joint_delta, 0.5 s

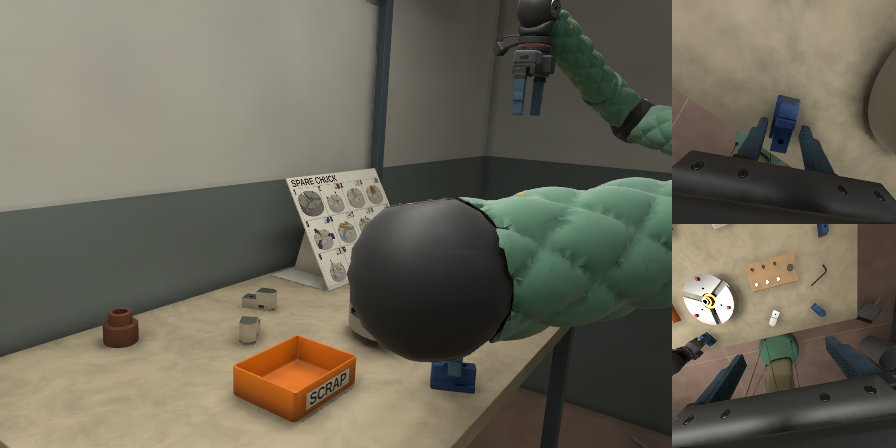R joints 99 50 -64 118 -69 115 -106, 605 -211 461, 0 0 -100, 0 -100 0, 110. L joints 83 60 -99 134 77 -82 103, 539 229 45, 0 0 -100, 47 -88 0, 44. Torso joints 679. Base. Camera 208 1048 451, 57 -80 -21, -81 -59 5

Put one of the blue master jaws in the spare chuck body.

L500501501500502499498456 B500500500
